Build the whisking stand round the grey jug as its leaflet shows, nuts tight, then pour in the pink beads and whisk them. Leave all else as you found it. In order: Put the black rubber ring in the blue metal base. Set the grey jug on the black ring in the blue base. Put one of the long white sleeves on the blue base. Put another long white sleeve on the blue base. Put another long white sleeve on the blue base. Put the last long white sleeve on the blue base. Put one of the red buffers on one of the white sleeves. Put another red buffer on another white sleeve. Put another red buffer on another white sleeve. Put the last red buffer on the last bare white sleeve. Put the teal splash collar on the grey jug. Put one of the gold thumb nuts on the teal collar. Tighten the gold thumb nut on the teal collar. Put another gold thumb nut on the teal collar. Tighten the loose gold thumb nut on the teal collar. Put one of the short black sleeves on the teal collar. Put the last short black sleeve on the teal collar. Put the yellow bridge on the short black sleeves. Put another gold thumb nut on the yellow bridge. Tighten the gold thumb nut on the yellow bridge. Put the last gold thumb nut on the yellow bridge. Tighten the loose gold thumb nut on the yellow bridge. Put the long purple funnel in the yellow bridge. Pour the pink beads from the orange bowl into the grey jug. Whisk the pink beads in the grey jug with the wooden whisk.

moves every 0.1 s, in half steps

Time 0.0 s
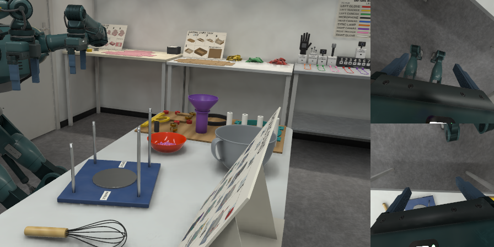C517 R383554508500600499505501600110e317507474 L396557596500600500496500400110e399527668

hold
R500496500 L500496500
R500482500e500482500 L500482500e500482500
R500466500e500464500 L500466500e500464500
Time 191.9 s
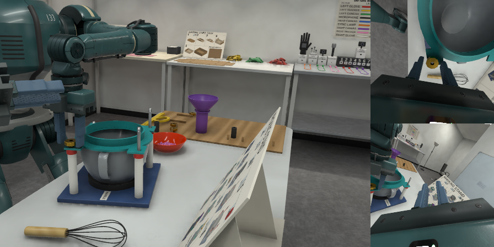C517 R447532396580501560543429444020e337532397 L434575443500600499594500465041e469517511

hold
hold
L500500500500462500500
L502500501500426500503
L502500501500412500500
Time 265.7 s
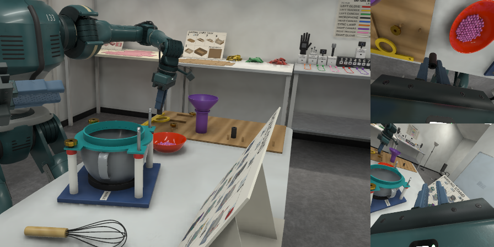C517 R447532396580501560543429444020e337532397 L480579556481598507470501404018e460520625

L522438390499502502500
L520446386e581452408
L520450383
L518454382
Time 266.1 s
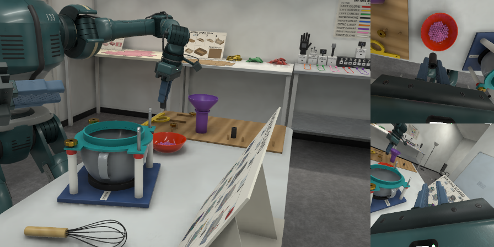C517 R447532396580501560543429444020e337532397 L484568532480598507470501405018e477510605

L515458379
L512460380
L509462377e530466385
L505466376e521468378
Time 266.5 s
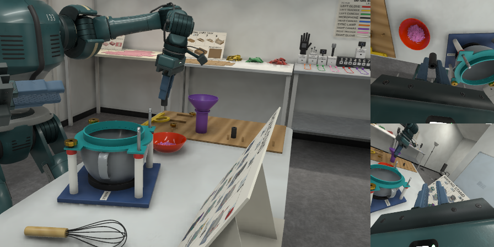C517 R447532396580501560543429444020e337532397 L485559506480598507470500405018e486503581

L503466375e511472378
L500468376
L498470376
L492474374
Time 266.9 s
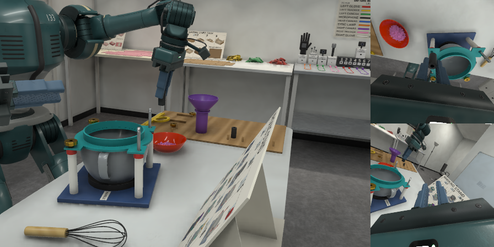C517 R447532396580501560543429444020e337532397 L484553479480598507470500405018e487498554

L486476375
L480480376
L476486378
L471494389
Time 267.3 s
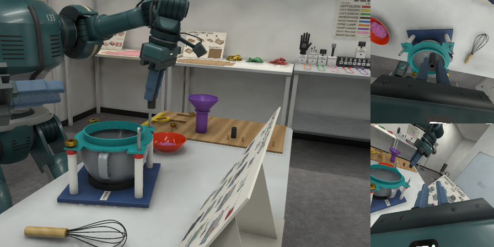C517 R447532396580501560543429444020e337532397 L479549453480598506470500405018e478498527

L469506405
L478520436
L487526463
L497520488
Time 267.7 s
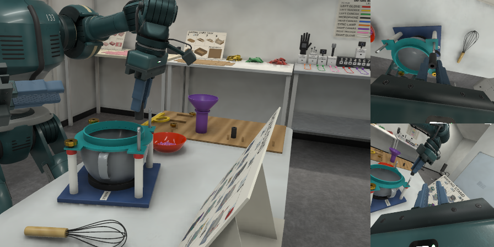C517 R447532396580501560543429444020e337532397 L474552441480598506470500405018e468502512

L500508497
hold
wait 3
L502504501
L500510500
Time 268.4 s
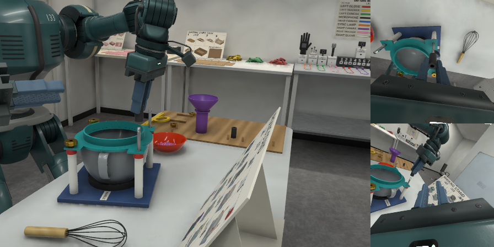C517 R447532396580501560543429444020e337532397 L474553441480598506470500405018e468503512

L500512500
L500512500
L500510500
L500510500
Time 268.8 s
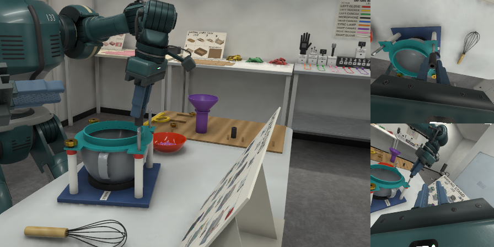C517 R447532396580501560543429444020e337532397 L474555441480598506470500405018e468504512

L500510500
L500510500
L502510501
L502510501
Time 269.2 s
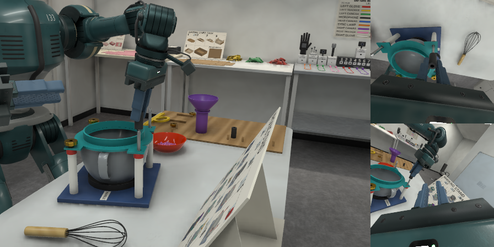C517 R447532396580501560543429444020e337532397 L474558441481598506470500405018e469505512

hold
hold
hold
L500512500501500498500
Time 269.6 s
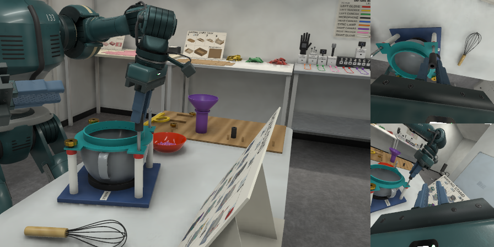C517 R447532396580501560543429444020e337532397 L474559441481598506470500405018e469505512

L500526500
L500542500e501514496
L500550500e502518497
L500544500e502518497
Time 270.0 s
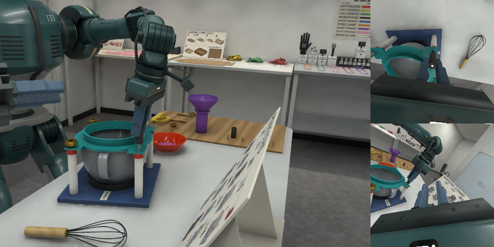C517 R447532396580501560543429444020e337532397 L474567441481598507470500405018e469508512

R500500500 L500532500501500498500
L500518500
hold
hold
L500500500500500500515
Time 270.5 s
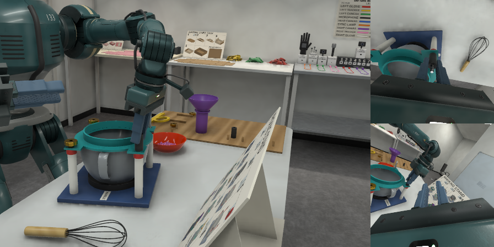C517 R447532396580501560543429444020e337532397 L474571441482598507470501405018e469510511

L500500500500500500513
hold
hold
hold
hold
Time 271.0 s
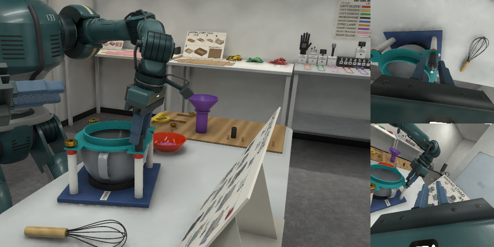C517 R447532396580501560543429444020e337532397 L474571441482598507470501405031e469510511

L500480500
L503456502
L509432514500498500505
L519422532500494500500
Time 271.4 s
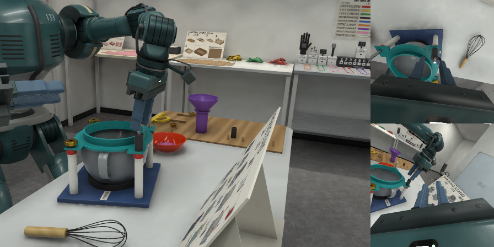C517 R447532396580501560543429444020e337532397 L475560443482598507471501404036e470506513

L537430560500492497497
L553450589498490496500
L564474608498488496500
L570492614500488497500e546480616
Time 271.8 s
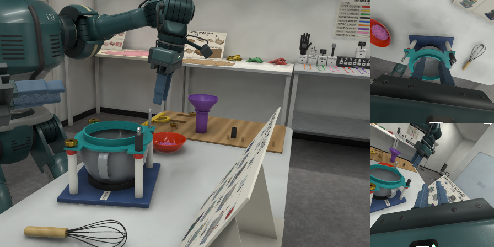C517 R447532396580501560543429444020e337532397 L487551462484599504478500402033e480498531

L570508617501486496500
L570516617499486494500
L570522620499484494500
L570524617501484496500
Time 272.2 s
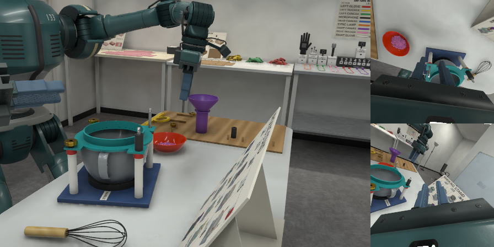C517 R447532396580501560543429444020e337532397 L501554483487599502488500401033e487498556

L570528614502484494500
L570532614502484494500e498514590
L568536613499484494500e493516587
L568536613499484494500e490520580
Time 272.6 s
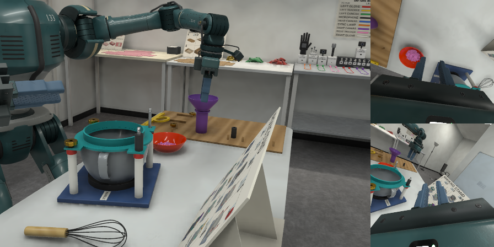C517 R447532396580501560543429444020e337532397 L518561510492600500501500400033e487502575

L568540613502484494500e487522570
L568542613502486494500e486522562
L568544613502486494500
L568546613501486496500
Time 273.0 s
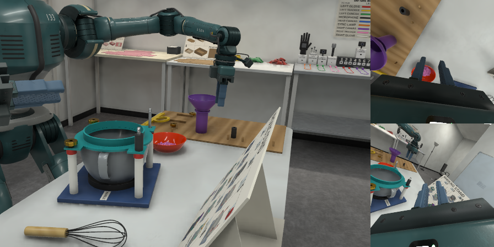C517 R447532396580501560543429444020e337532397 L531569531495600500510500401033e485507589

L566550609501486496500
L564554608502488494500
L560556600502490494500
L553558587501492496500
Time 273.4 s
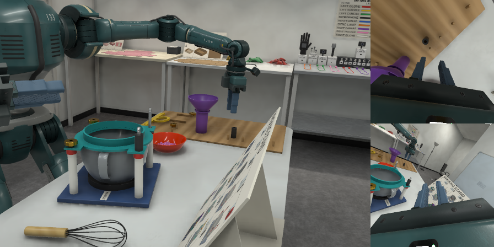C517 R447532396580501560543429444020e337532397 L545580554498600500519501402033e483513595

L536552559
L521544533500498497500
L509524512
hold
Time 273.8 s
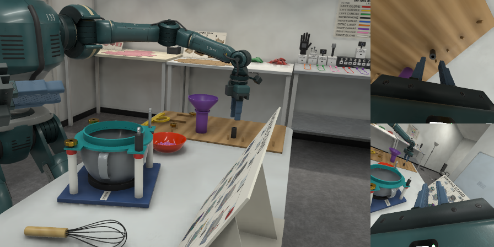C517 R447532396580501560543429444020e337532397 L550589563500600500521500402033e484517594

L500500500
hold
L500502500
L500512497
L500528497
L500544497
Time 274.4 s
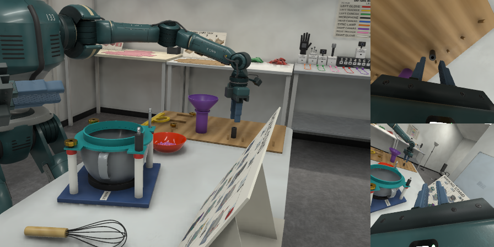C517 R447532396580501560543429444020e337532397 L550592562500600500521500402033e484518593

L500552500500498500500e506512485
L500548500
L500536500
L500520500
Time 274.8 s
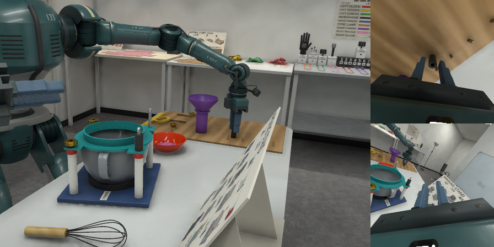C517 R447532396580501560543429444020e337532397 L550602562500600500522500402033e485520590

hold
hold
hold
L502500501500500500467
hold
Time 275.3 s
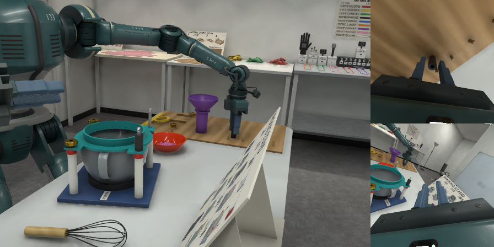C517 R447532396580501560543429444020e337532397 L550603562500600500522500402028e485521590

L500500500
hold
hold
hold
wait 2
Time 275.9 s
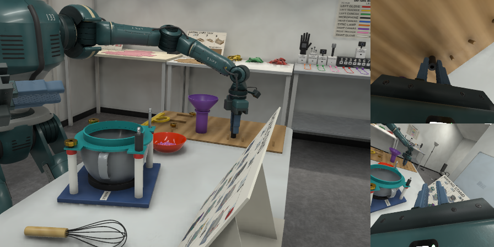C517 R447532396580501560543429444020e337532397 L550603562500600500522500402018e485521590

L500480500
L497456498500502500500
L490428487500506500500
L478410476500508500500
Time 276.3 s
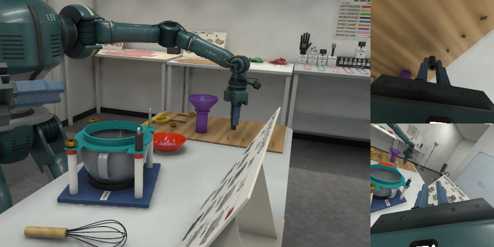C517 R447532396580501560543429444020e337532397 L549592561500600500519500402018e484517593

L461402456500512500500
L444404441502514501500
L432414427502516501500
L425426419500518503500
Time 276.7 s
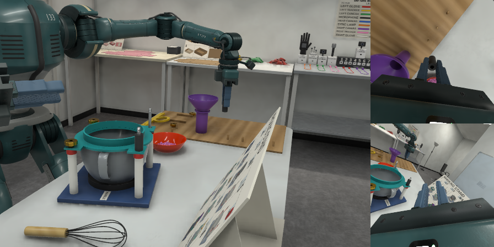C517 R447532396580501560543429444020e337532397 L537572548501600501509501400018e481511599

L422436414499518502500e499470494
L418442409499518502500
L416448408499520502500
L415454407500520503500
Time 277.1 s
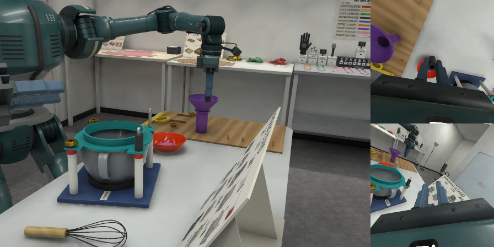C517 R447532396580501560543429444020e337532397 L519560530501600500495500400018e481505596

L415460407502520501500
L412462404500520500500
L413466406499518502500e514470441
L413470406499518502500e511462431
